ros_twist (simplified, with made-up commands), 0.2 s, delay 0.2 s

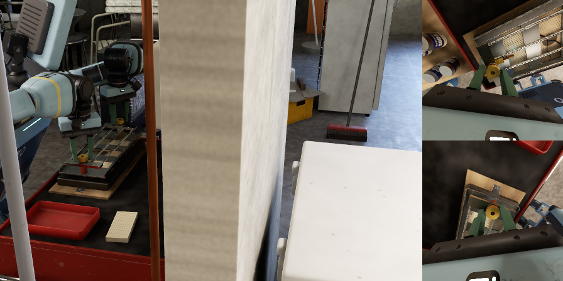R 379 -131 106, 0 0 -100, -82 -57 0, 33. L 377 165 107, -1 -1 -100, -59 -81 1, 34. Base. Camera 1052 -1462 798, -20 89 -40, 98 22 1

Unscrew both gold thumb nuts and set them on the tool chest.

right_twist: {linear: {x: 0.000, y: -0.002, z: 0.002}, angular: {x: 0.00, y: 0.00, z: -0.01}}
right_gripper: {position: 0.015}
left_twist: {linear: {x: 0.000, y: 0.000, z: 0.000}, angular: {x: 0.01, y: 0.00, z: -0.03}}
left_gripper: {position: 0.014}
cmd_vel: {linear: {x: 0.000, y: 0.000}, angular: {z: 0.00}}
